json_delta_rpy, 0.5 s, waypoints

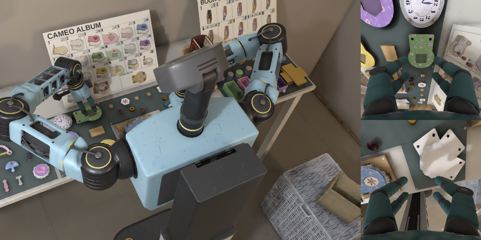R 333 -157 76, 4 -1 -100, -23 -97 0, 52, tips 19 -33 131, 19 35 131, -19 34 131, -19 -34 131. L 505 143 70, 0 -21 -98, 100 0 0, 48, tips 19 32 131, 19 -32 131, -19 -32 131, -19 32 131. Base. Camera -371 351 1204, 48 -36 -80, -46 -88 12

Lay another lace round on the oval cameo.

{"right": {"position": {"x": -2.0, "y": -85.8, "z": -0.8}, "rotation": {"roll": 1.6, "pitch": 6.6, "yaw": 57.0}, "grip": 0.43, "thumb": {"thumb_x": 0.0, "thumb_y": 0.7, "thumb_z": -0.7}, "index": {"index_x": 0.0, "index_y": -2.2, "index_z": -0.1}, "middle": {"middle_x": 0.0, "middle_y": -2.4, "middle_z": -0.2}, "ring": {"ring_x": 0.0, "ring_y": 2.4, "ring_z": -0.2}}, "left": {"position": {"x": 0.1, "y": -0.1, "z": 0.0}, "thumb": {"thumb_x": 0.0, "thumb_y": 0.2, "thumb_z": 0.0}, "index": {"index_x": 0.0, "index_y": 0.3, "index_z": -0.8}, "middle": {"middle_x": 0.0, "middle_y": 0.1, "middle_z": -0.2}, "ring": {"ring_x": 0.0, "ring_y": -0.4, "ring_z": -0.2}}, "base": {"forward": -0.1, "left": 0.0, "turn_left": 0.0}}
